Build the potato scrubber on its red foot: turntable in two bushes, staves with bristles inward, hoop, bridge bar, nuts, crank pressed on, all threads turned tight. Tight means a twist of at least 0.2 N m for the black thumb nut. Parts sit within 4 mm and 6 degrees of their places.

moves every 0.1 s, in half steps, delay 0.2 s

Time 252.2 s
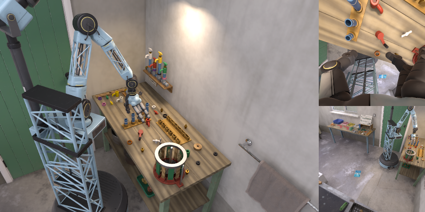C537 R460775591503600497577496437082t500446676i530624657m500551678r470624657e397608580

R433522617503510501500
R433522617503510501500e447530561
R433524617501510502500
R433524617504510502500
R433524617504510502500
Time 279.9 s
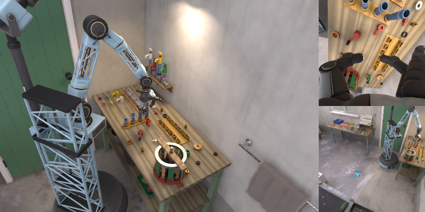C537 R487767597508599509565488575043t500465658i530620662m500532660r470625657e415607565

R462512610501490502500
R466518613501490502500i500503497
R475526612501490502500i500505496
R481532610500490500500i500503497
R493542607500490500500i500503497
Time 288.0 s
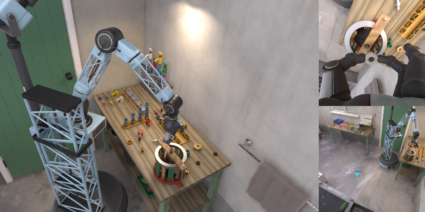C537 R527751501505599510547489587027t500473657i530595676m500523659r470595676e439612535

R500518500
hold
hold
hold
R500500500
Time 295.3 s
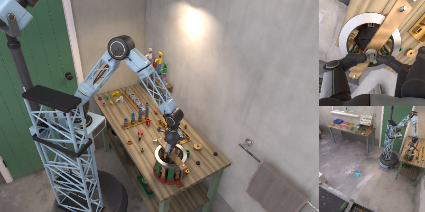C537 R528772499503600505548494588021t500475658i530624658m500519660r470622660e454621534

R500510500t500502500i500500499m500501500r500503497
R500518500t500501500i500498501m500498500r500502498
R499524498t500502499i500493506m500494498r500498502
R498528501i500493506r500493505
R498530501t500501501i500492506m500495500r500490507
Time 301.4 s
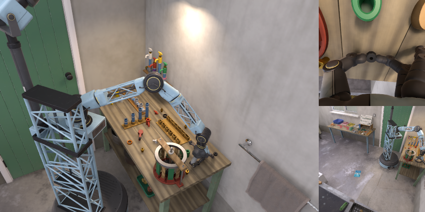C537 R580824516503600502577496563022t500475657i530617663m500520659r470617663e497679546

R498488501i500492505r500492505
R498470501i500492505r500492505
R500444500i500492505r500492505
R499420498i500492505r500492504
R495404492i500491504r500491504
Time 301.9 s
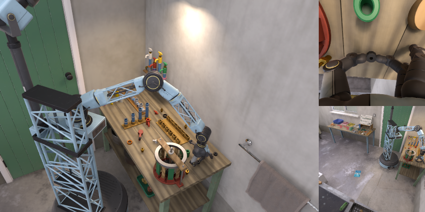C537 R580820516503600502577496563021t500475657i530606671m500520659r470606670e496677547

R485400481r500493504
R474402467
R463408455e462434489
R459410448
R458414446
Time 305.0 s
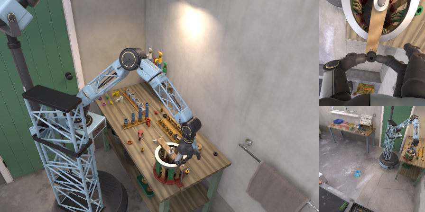C537 R545768472497600502577501563021t500475657i530595676m500520659r470595676e469635529

R500504500
R500500500
hold
hold
R500502500
R500504500
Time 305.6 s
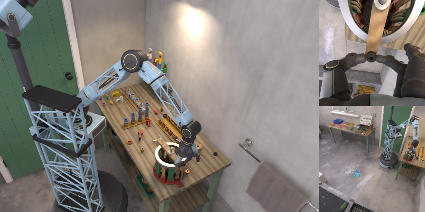C537 R545772472497600502577501563021t500475657i530595676m500520659r470595676e471637528

R500508500
R500510500
R500510500
R500510500
R498508501
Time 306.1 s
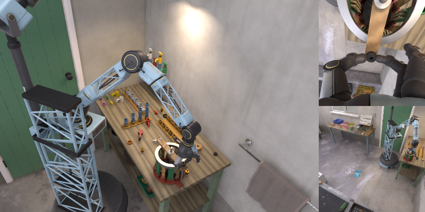C537 R545774472497600502577501563021t500475657i530595676m500520659r470595676e472637528

R498512501
R500500500
hold
hold
hold
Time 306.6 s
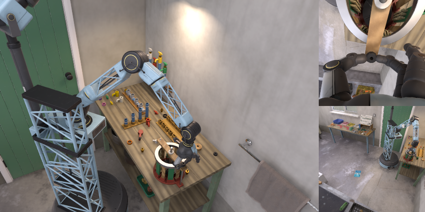C537 R545774472497600502577501563021t500475657i530595676m500520659r470595676e472638528

hold
hold
R500502500500514500500
R500502500500532500500
R500502500500562500500
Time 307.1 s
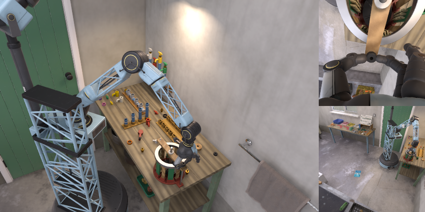C537 R545774472497600502578501563021t500475657i530595676m500520659r470595676e472638528

R502502499500586500500
R501502497500602500500
R502502499500604500500e516520540
R500502500502604499500
R500502500502602499500
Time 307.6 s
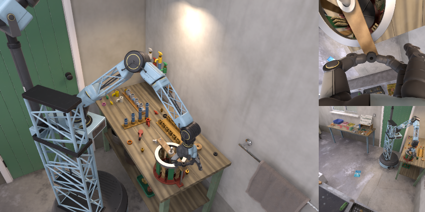C537 R545775472499600503600501503021t500475657i530595676m500520659r470595676e474640533

R499500498500602500500
R500502500500600500500e517524544
R500500500500582500500
R500502500500560500500
R500500500500532500500
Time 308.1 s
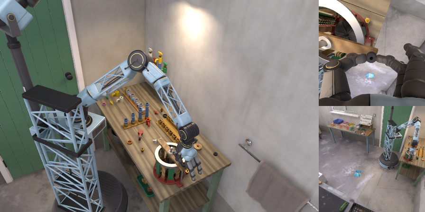C537 R545775471502600503566501425021t500475657i530595676m500520659r470595676e478645543

R500500500500512500500
hold
hold
R501502502500502500500t500504499m500493498
R501502502500506500500t500501500m500499500
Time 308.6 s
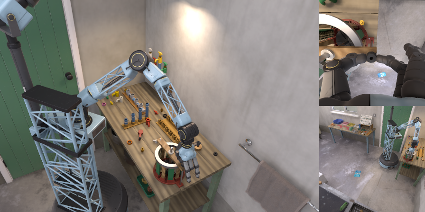C537 R545775471502600502549501413021t500475657i530595676m500520659r470595676e479647546

Rt500499500m500501500
hold
Rt500499500
Rt500498500i500502499m500501500r500502499
Rt500494500i500504498m500505499r500504498
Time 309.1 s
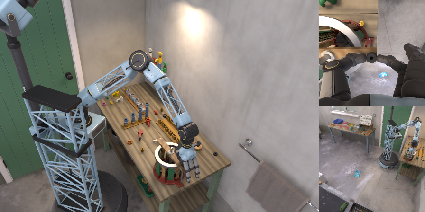C537 R546775471502600502547501412025t500474657i530595676m500522660r470595676e479647546

Rt500490501i500516492m500511500r500516491
Rt500489503i500520489m500513501r500517490
R500498500500498500500t500489508i500516490m500512507r500516490
R500498500500486500500t500492509i500514490m500510509r500515489
R500498500500468500500i500510492r500512491
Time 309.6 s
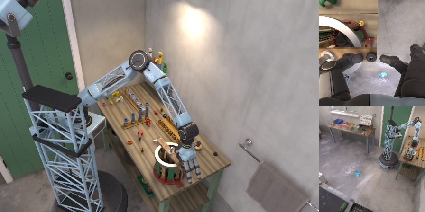C537 R546775471502600502547501412045t500464659i530612667m500533660r470610668e479647546

R500498500500438500500r500508493
R498498501500412500500t500498501i500503497e489482472
R499496503497398499500t500498501r500501499
R499496503497396499500t500500499i500501499r500505496
R499494503497398499500r500505496
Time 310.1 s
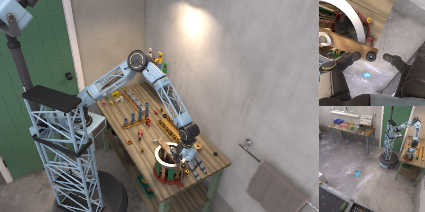C537 R546775471501600503583501444061t500457668i530623658m500541669r470620661e478645542

R497494499497398499500
R498494501497396499500
R498494501499396498500
R498494501499410498500e483482470
R498494501499432498500
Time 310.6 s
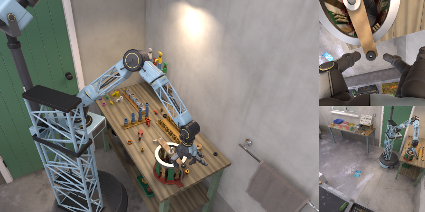C537 R545774472499600501595500531060t500458667i530625657m500541669r470624658e473638533

R499496503499458498500
R500498500499478498500
hold
hold
hold
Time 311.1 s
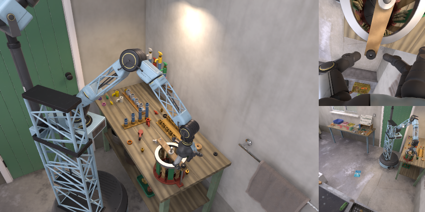C537 R545773472500600500572500569060t500458667i530625657m500541669r470623658e470635527

hold
R508500531
R515500557
R521500565
R519500547
R527500530
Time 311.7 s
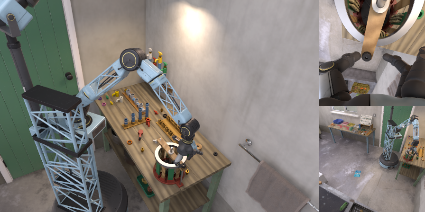C537 R547773477501600500572499569060t500458667i530625657m500541669r470623658e469635530

R535502520
R538502504
R537502488
R528500473
R519500466
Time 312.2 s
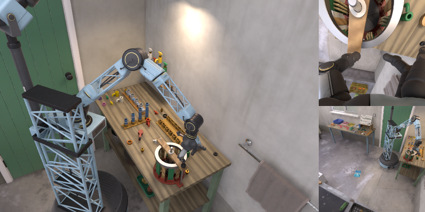C537 R554773485500600500573500569061t500457667i530625657m500541669r470623658e472637534

R503500460500500500500
R488500460
R472498468t500497501
R460498478e486484497
R453502497t500494502
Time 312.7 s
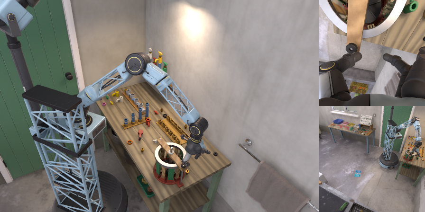C537 R558773477500600500573500569057t500461666i530625657m500541669r470623658e475641529

R454504518t500493502
R467502533t500495502
R478504540
R494504542
R508502542
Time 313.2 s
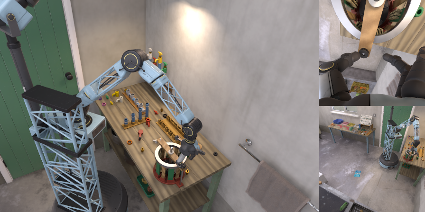C537 R549772476500600500572500569062t500455667i530625657m500541669r470623658e471636530

R523502532t500502500
R536502522t500503499
R541502504t500505499
R540502488t500505499
R529500472
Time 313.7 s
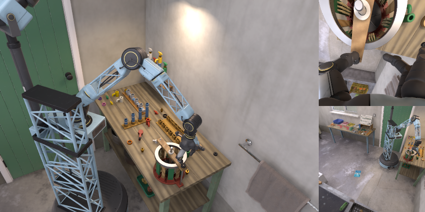C537 R551773485500600500573500568064t500453668i530625657m500541669r470623658e471637534

R518498465
R502500463
R489500462t500499500
R474500467
R460500478t500494501
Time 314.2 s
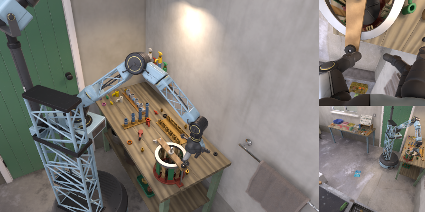C537 R558773479500600500573500569057t500460666i530625657m500541669r470623658e475641531

R454500499t500493501
R453504516t500492502
R465500534t500494502
R478502540t500497501e487486528
R496502541
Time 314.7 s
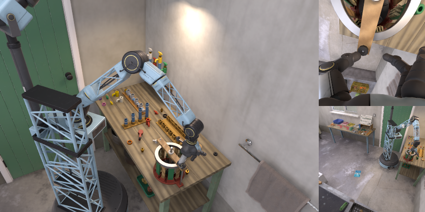C537 R550773474500600500572500569061t500457666i530625657m500541669r470623658e472637528

R509502540
R525500531t500502500
R535500520t500503500
R539500506t500504499
R537502488t500505499
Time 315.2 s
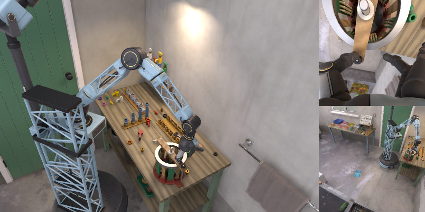C537 R550773483500600500573500569065t500453668i530625657m500541669r470623658e470636534

R529502472
R519500464
R504500462
R488500463t500499500
R472502468
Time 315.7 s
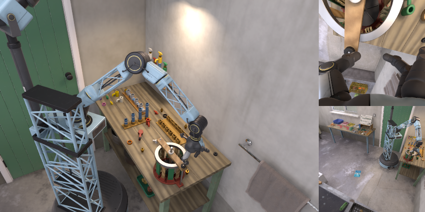C537 R558773481500600500573500569060t500458667i530625657m500541669r470623658e475641532

R461502480
R455502496t500493502
R452502514t500493502
R470500517t500495502
hold
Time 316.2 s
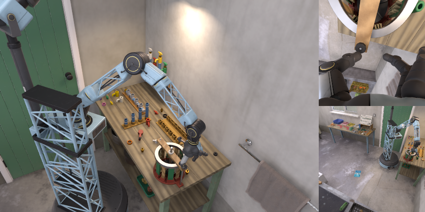C537 R553773473500600500572500569059t500459666i530625657m500541669r470623658e473639528

hold
Rt500499501
R498502501
R495502508t500501500
R491502523
R494502535
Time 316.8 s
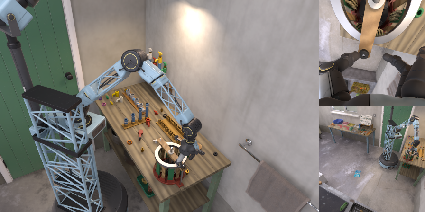C537 R549773476500600500573500569063t500455668i530625657m500541669r470623658e471636529

R504502543t500501500e499498527
R518502536t500502499
R530502528t500503499
R538500511t500503499
R540500496t500503499
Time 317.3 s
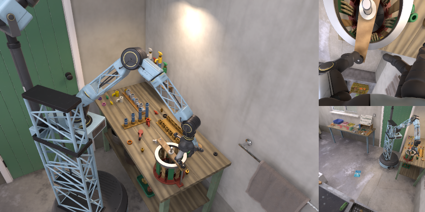C537 R549773483500600500573500569063t500455668i530625657m500541669r470623658e470636534

R534500478t500502500
R524500468t500501500
R509500463t500499500
R495500463
R480500465t500498501
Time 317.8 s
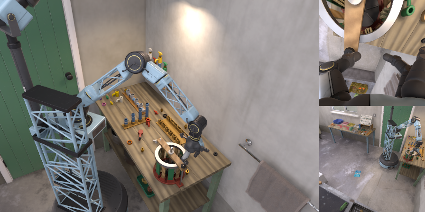C537 R558774481500600500573500569059t500458667i530625657m500541669r470623658e475641532

R465500472t500496501
R456500488t500494502
R454502506t500493502
R463502517
hold
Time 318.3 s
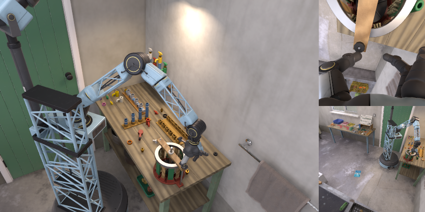C537 R554773473500600500572500569058t500459666i530625657m500541669r470623658e474639528

R493502504t500498501
Rt500499501
hold
R498500501
R501486502t500501500
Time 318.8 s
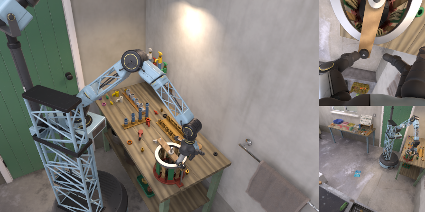C537 R549773475500600500572500569062t500455668i530625657m500541669r470623658e471637529

R502472506500498500500m500497498
R509476521499490498500t500502499m500494492
R517494541499482498500
R530514569501472497500m500496494e506506527
R540524588500462496500m500496498
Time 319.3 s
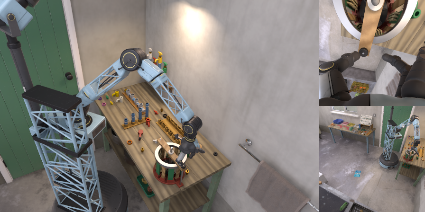C537 R550770477500600500571500571059t500456668i530625657m500538666r470623658e469635530

R544528600497456495500m500500499
R547528603497454495500t500504498i500498501m500496498r500501499
R553528599498454494500t500503497i500500499m500498500
R560530597501454494500t500505492i500501499m500497500
R568530590501454494500t500505493i500502499r500502498
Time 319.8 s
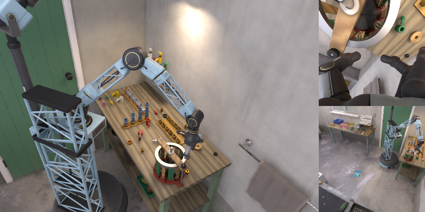C537 R559775498503600499545499589051t500458666i530624657m500533660r470623658e472637537

R575530583500454493500t500505495
R581532574502452492500
R588530567503452493500t500503500e545560499
R595530555503454493500
R602530551503454493500t500502500
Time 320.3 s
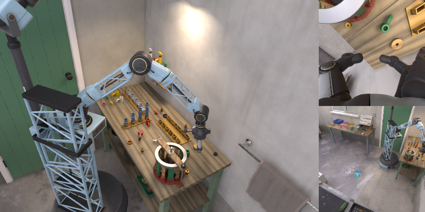C537 R577783520508600501505498600041t500465657i530625656m500530660r470622659e479647540

R605530544503454493500r500504497
R603530541503456493500
R592540536503462493500r500502498
R574554530504468495500
R547576517502480496500
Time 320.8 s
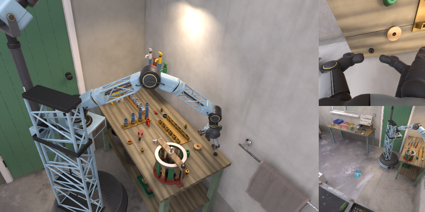C537 R602790533509599507465497594039t500467658i530625657m500530660r470624658e493668538

R523590506
R507580500501498497500
R502556499
R499530498
R498512501
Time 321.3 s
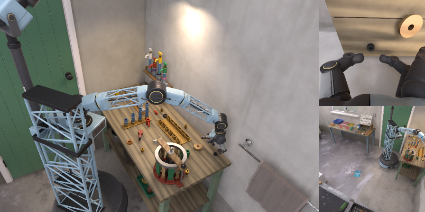C537 R613808537510599510451496587039t500467658i530625657m500530660r470625657e501691535

hold
hold
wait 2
R505514504500502500500
R510528505500506500500
R512540507500506500500
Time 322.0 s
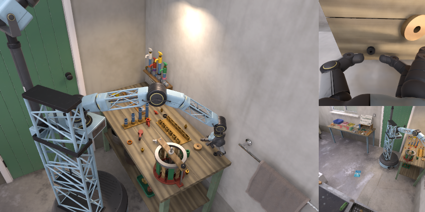C537 R613812537510599510451496587039t500467658i530625657m500530660r470625657e502693535

R508536505
R504532502
R501526502t500502500m500499500
R500518500t500505500m500495500
R500508500
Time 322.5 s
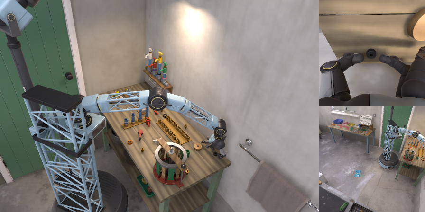C537 R615820539510599510453496588039t500467658i530625657m500530660r470625657e504701536

R500504500t500504500m500495500
R500502500t500503500m500495500
R500500500500502500500t500503500m500496500
Rt500503500m500495500
Rt500503500m500495500
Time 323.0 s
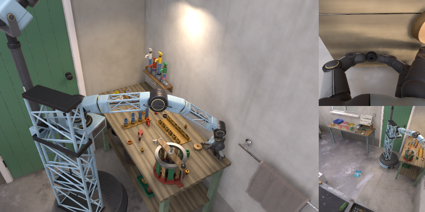C537 R615823539511599510453496588028t500472658i530625657m500524660r470625657e504703536

Rt500500499m500498499
Rt500503498i500497503m500494497r500495504
Rt500506496i500493506m500489494r500493506
Rt500508496i500491508m500488494r500493506
Rt500509497i500492506m500488495r500492506
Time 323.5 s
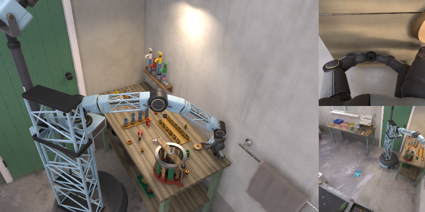C537 R615823539511599510454496589024t500474658i530624657m500521660r470624658e504703536

Rt500509497i500492506m500488495r500492506
R498488501i500493505r500492506
R499470498t500509496i500495504m500487494r500492505
R496448498r500492505
R493430500r500492505e488442508
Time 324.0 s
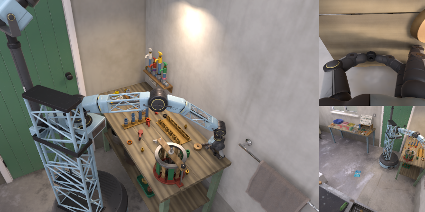C537 R615823539511599510454496589021t500475658i530611668m500519659r470612667e504703536

R473428499500498500500r500492505e479418516
R446434494e471396514
R421442489500498500500e459378507
R406444487500498500500
R400446489498496501500
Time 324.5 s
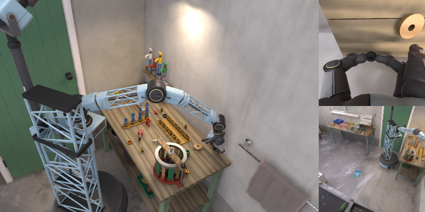C537 R610808538511599510453497588021t500475658i530608670m500519659r470600674e500685538

R397448488499496503500
R395448489
R397448488499496503500
R397448488
R399448487499496503500
